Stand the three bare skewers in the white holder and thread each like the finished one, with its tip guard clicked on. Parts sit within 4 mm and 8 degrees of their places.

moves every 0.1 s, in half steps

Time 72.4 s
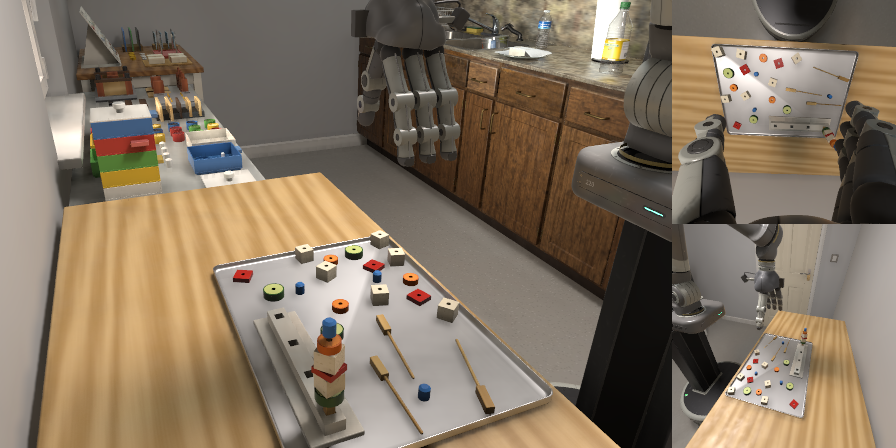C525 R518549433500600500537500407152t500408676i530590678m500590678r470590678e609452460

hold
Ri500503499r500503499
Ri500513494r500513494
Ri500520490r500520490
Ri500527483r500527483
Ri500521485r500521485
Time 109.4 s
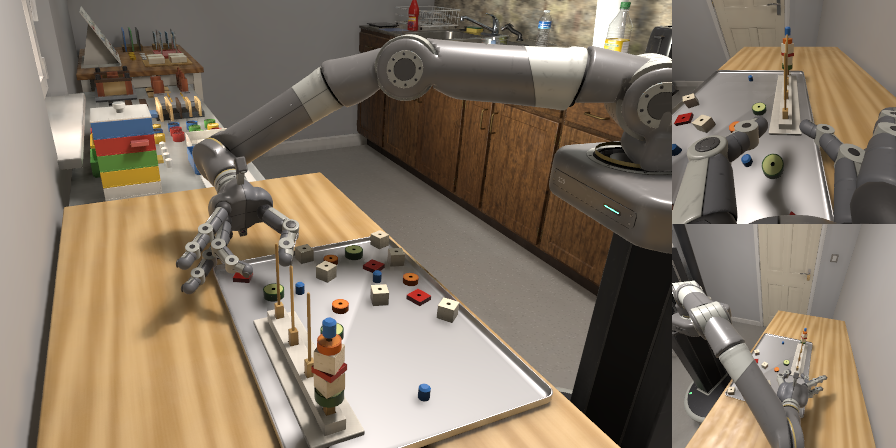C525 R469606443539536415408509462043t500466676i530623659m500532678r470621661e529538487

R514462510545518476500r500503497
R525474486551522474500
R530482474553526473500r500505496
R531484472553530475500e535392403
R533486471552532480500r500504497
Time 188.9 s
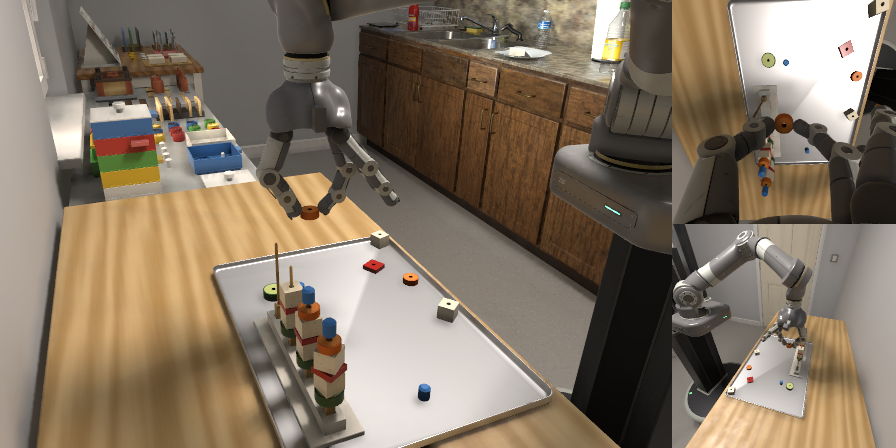C525 R489576428500600501595500531023t500476676i530615665m500522678r470614665e581492398

R482500401498490501500
R485508402500492500500
R487512416500492500500e502530479
R488510441498494501500
R495504470
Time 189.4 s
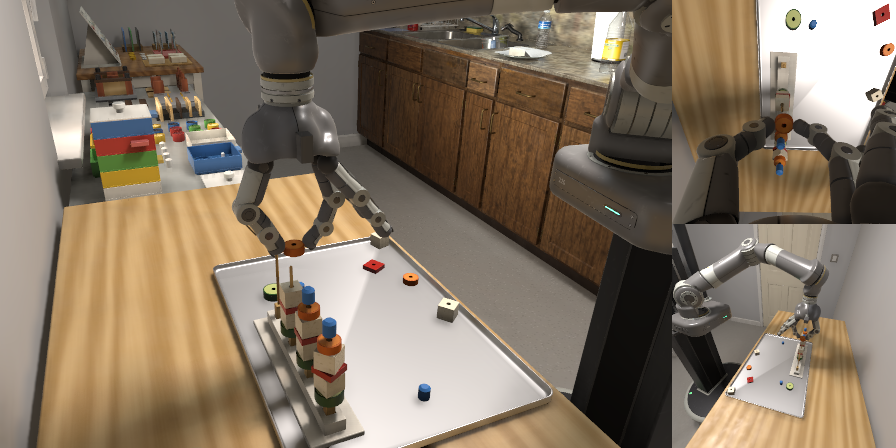C525 R485578406500600501593499538023t500476676i530615665m500522678r470614665e582499393

R498500492
R500500500
hold
R499502502
R497514509
R493528517
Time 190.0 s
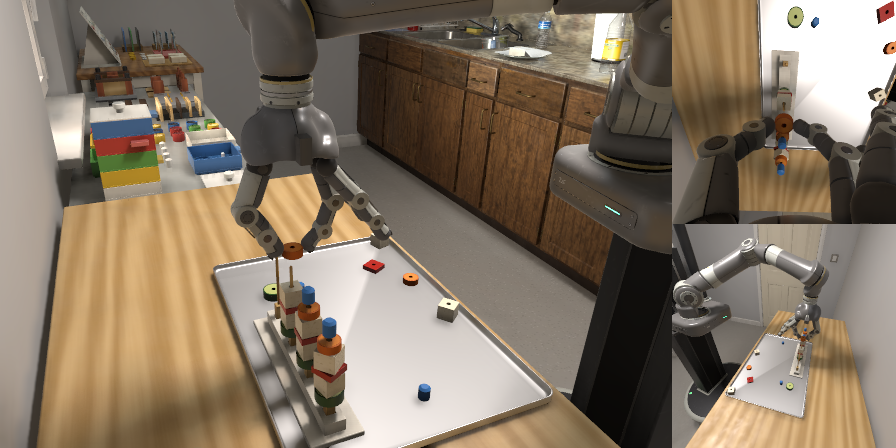C525 R484579406500600500593500538023t500476676i530615665m500522678r470614665e582499392

R494530514
R498526507
R500532500
R502540499t500502500i500499500m500496499
R500534500t500501500m500499500
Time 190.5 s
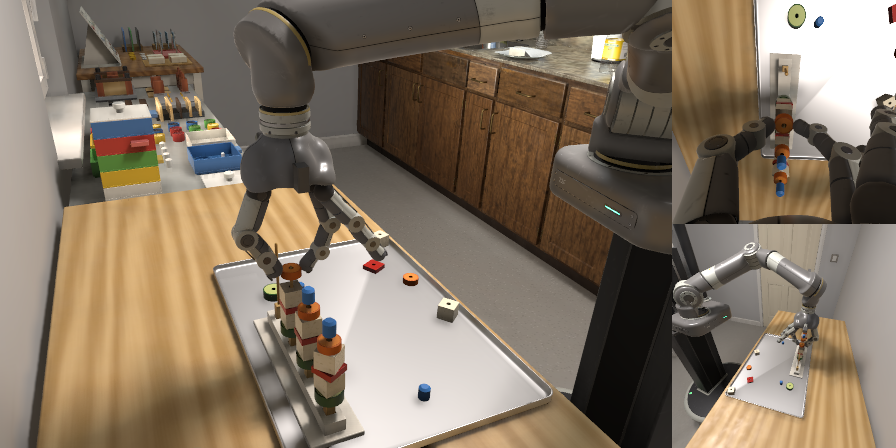C525 R484589408500600500593500538023t500476676i530615665m500522678r470614665e580504391

R500522500t500499500i500501500m500501500
R500510500t500498500m500502500
Rt500497500m500503500
Rt500496500m500504500
Ri500502498r500503497
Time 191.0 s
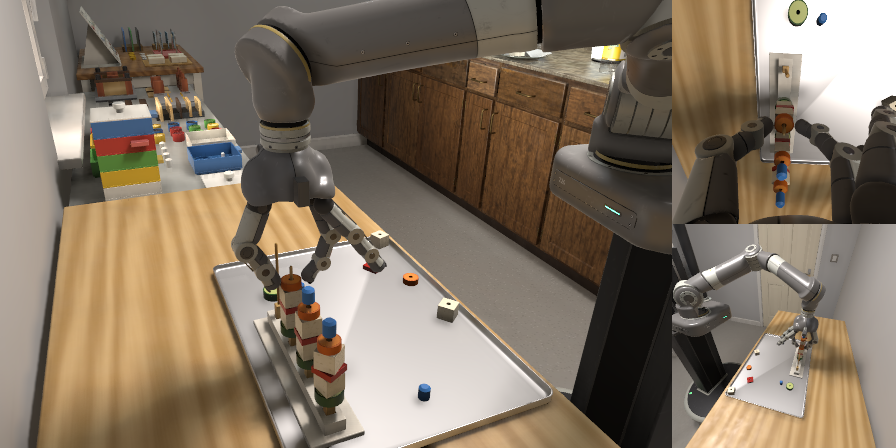C525 R484592408500600500593500538030t500473676i530616665m500526678r470614665e579505391

Ri500506495r500507495
R504482499i500507494r500508493
R510452497500498500500i500506495r500507495
R531438486500496500500i500504497
R563448472500492500500t500502500i500503498m500498500r500503497
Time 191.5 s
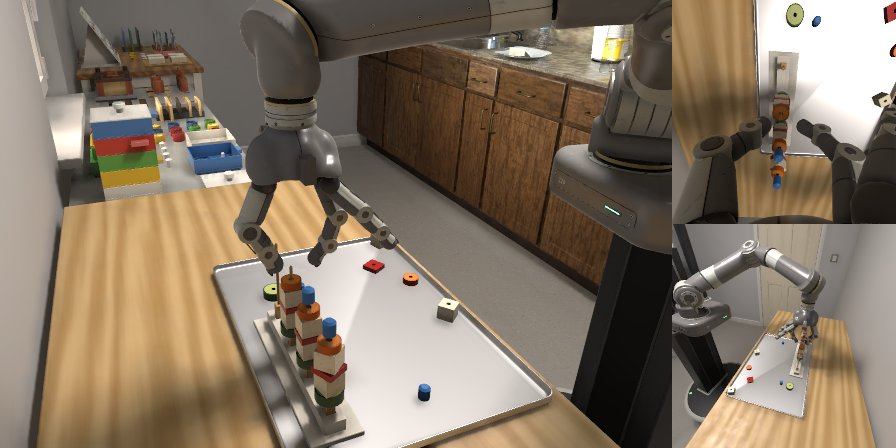C525 R487583406500600500592500539034t500471676i530624658m500528678r470623658e584500391

R584468462500488500500t500503499m500497499r500501499
R594490459500488500500t500504499i500498502m500495499r500497503e592476480
R587520463502488499500t500502499i500500499m500498499r500501500
R575552466501490498500t500502499i500497503m500497499r500497503
R566574469501492498500t500499500i500501499m500501500r500501499
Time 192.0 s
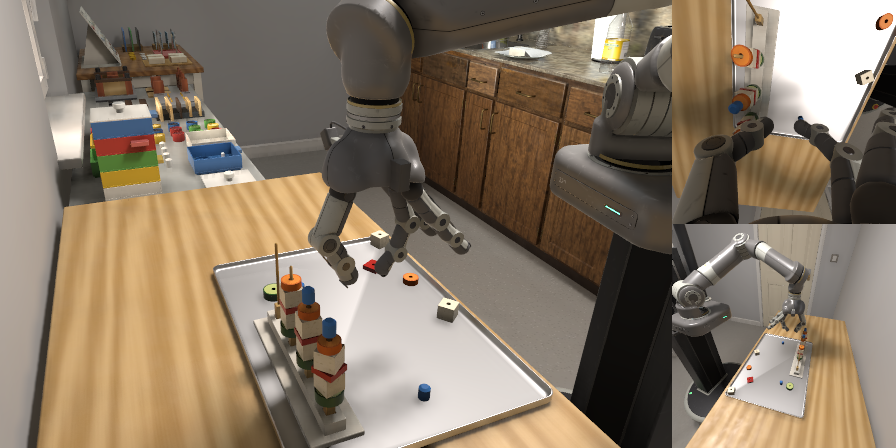C525 R510584396499600500587501549026t500474675i530621660m500524677r470623659e607495386

R557584474499492498500t500501500i500502498m500498500r500500499
R555588475500492500500i500499500m500498500r500499501
R554588477500494500500i500498502r500498502
R546578480500494500500t500501500i500499501m500498500r500499501
R537562484500494500500t500499501i500507494m500502501r500505495
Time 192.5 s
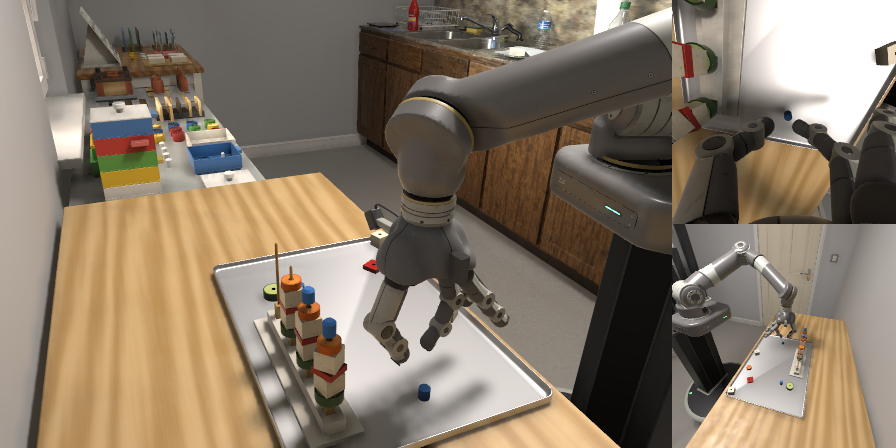C525 R525608389500600500584500555023t500475675i530618663m500521677r470620661e617504379

R524538490t500501500i500505495m500498500r500503497
R510514497t500499500i500505495m500501500r500505496
Rt500502499i500501499m500497499r500503497
Rt500501500i500503498m500501500r500505496
Rm500501501
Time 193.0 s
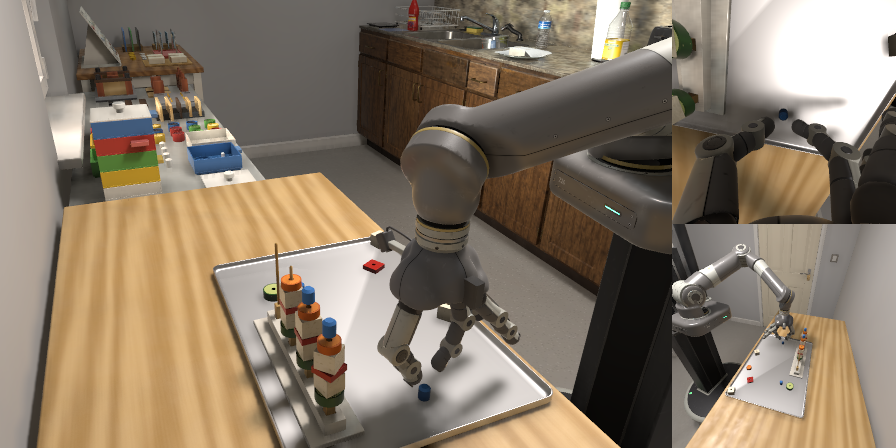C525 R528613388500600500583500556022t500475675i530624657m500521677r470623658e620507378

R500510500t500500501m500502501
R500528500
R500536500
R500528500t500501500m500499500
R500520500t500505500m500495500
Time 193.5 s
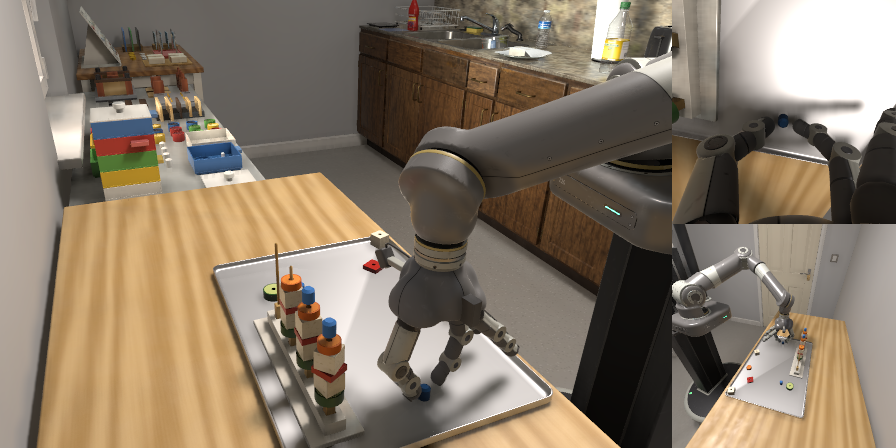C525 R528620388500600500583500556024t500475676i530624658m500522678r470625657e618510376

R500516500t500505500
R500510500t500505500m500495500
R500504500t500505500m500495500
Rt500505500m500495500e499508498
Rt500502499i500501499m500497499r500499500
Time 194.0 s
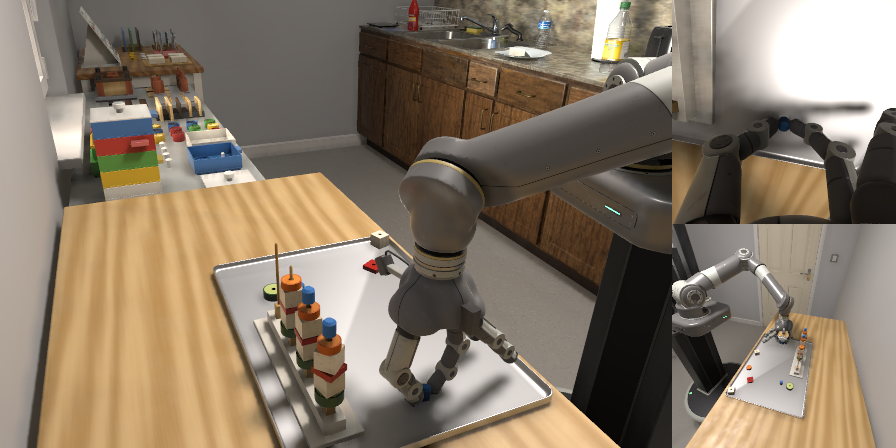C525 R528622388500600500583500556013t500481676i530624658m500517679r470625657e618512376

Rt500504498i500498502m500493497r500495504
R499484502t500505498i500493506m500491496r500493506
R497452503t500506498i500490508m500490496r500492506
R487424506499502498500i500490508r500492506
R472410511499504498500t500506498i500492506m500491497r500492506
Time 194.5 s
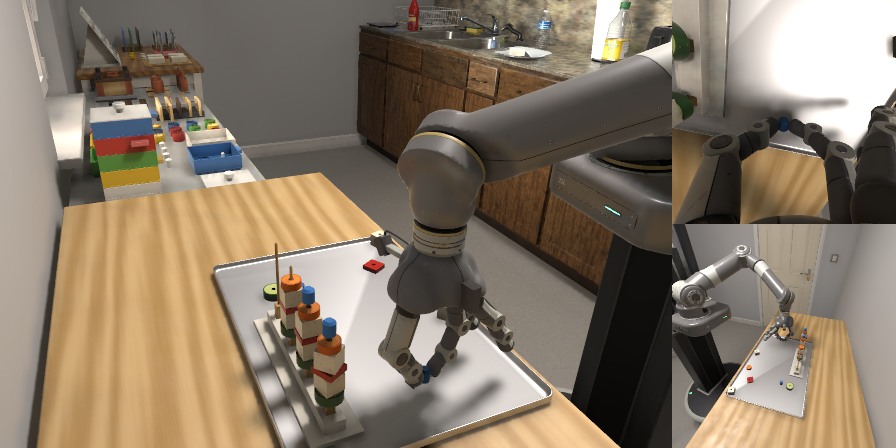C525 R527612388500600500583500555011t500481676i530614666m500516678r470615664e618506378

R457406517500506500500r500492505
R452406521502506499500i500497502r500492505
R448410522502506499500i500498501r500492505
R442414524500508500500r500492505
R435426526500508500500i500498501r500492504
